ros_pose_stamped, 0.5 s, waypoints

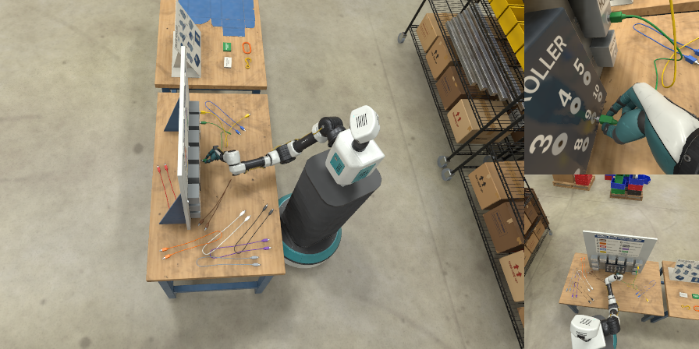R 578 -453 83, 69 -12 -71, -41 -87 -26, 4, tips 16 32 124, 16 58 126, 6 44 65, -10 43 57, -22 41 52. Base. Camera 972 517 1968, -30 -35 -88, -88 45 12
pose: {position: {x: 0.5785, y: -0.4530, z: 0.0829}, orientation: {x: -0.891, y: 0.248, z: -0.377, w: 0.040}}
gripper: {position: 0.0038}
thumb: {thumb_x: 0.0156, thumb_y: 0.0324, thumb_z: 0.1243}
index: {index_x: 0.0159, index_y: 0.0581, index_z: 0.1258}
middle: {middle_x: 0.0063, middle_y: 0.0442, middle_z: 0.0646}
ring: {ring_x: -0.0100, ring_y: 0.0428, ring_z: 0.0571}
little: {little_x: -0.0217, little_y: 0.0411, little_z: 0.0520}
base: {forward: 0.0000, left: 0.0000, turn_left: 0.000}

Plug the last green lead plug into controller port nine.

pose: {position: {x: 0.5822, y: -0.4543, z: 0.0831}, orientation: {x: -0.891, y: 0.248, z: -0.378, w: 0.040}}
gripper: {position: 0.0000}
thumb: {thumb_x: 0.0181, thumb_y: 0.0447, thumb_z: 0.1201}
index: {index_x: 0.0178, index_y: 0.0450, index_z: 0.1206}
middle: {middle_x: 0.0063, middle_y: 0.0452, middle_z: 0.0636}
ring: {ring_x: -0.0099, ring_y: 0.0425, ring_z: 0.0564}
little: {little_x: -0.0217, little_y: 0.0418, little_z: 0.0517}
base: {forward: 0.0001, left: -0.0001, turn_left: 0.000}
